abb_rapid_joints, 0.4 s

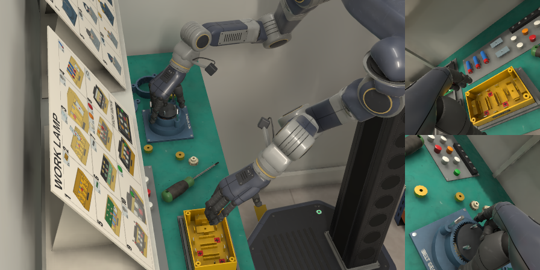R joints 74 33 -83 103 39 -68 -8, 474 -216 832, 0 0 -100, 91 41 0, 63, tips 15 -6 125, 15 100 126, 7 43 74, -10 40 66, -21 39 59. L joints -49 39 76 125 -18 -100 -44, 426 247 939, 0 0 -100, -100 0 0, 96, tips 15 12 123, 21 -106 124, 4 -106 125, -13 -107 122, -28 -104 102. Torso joints 580. Base. Camera 794 1168 2146, -21 -68 -70, -96 27 3
T_ROB_R: MoveAbsJ [74.1,32.9,-82.7,102.9,38.8,-68.1,-7.7], vmax, fine, tool0;
T_ROB_R: g_MoveTo 62.7;
T_ROB_R: Set_thumb [14.8,-6.3,124.6];
T_ROB_R: Set_index [15.0,99.6,125.6];
T_ROB_R: Set_middle [6.7,43.3,74.4];
T_ROB_R: Set_ring [-9.8,40.2,65.9];
T_ROB_R: Set_little [-21.0,38.8,59.4];
T_ROB_L: MoveAbsJ [-49.0,39.4,76.2,124.9,-17.9,-100.0,-43.8], vmax, fine, tool0;
T_ROB_L: g_MoveTo 96.0;
T_ROB_L: Set_thumb [15.1,12.0,123.1];
T_ROB_L: Set_index [21.1,-105.7,124.2];
T_ROB_L: Set_middle [4.0,-106.2,125.3];
T_ROB_L: Set_ring [-12.5,-106.9,121.5];
T_ROB_L: Set_little [-28.1,-104.4,102.2];
Set_torso [580.4];
Set_base [0.0,0.0,0.0];

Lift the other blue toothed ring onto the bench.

T_ROB_R: MoveAbsJ [74.0,33.0,-82.7,103.0,38.8,-68.2,-7.6], vmax, fine, tool0;
T_ROB_R: g_MoveTo 52.3;
T_ROB_R: Set_thumb [15.0,2.6,125.2];
T_ROB_R: Set_index [14.6,89.4,126.1];
T_ROB_R: Set_middle [6.7,43.5,73.9];
T_ROB_R: Set_ring [-9.9,40.0,65.8];
T_ROB_R: Set_little [-20.6,38.8,59.6];
Set_base [0.1,0.0,0.0];
